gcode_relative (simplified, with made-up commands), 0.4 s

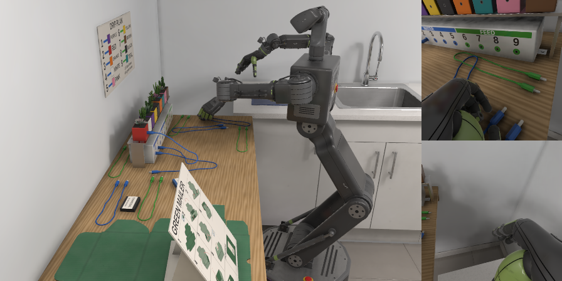R 431 -300 200, 12 41 -91, 96 -27 0, 96, tips 15 -12 123, 21 106 124, 4 106 125, -13 107 122, -28 104 102. L 563 -40 11, 39 -18 -90, -41 -91 1, 12, tips 17 -28 106, 18 -65 108, 6 -44 74, -10 -41 66, -22 -40 59. Base. Camera -237 1729 764, 36 -84 -41, -92 -39 -1

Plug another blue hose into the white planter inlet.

T1 G91 G1 X0.0 Y0.2 Z0.1
T2 G91 G1 X10.1 Y0.5 Z-13.5 A0.0 B0.0 C0.0 S11.9
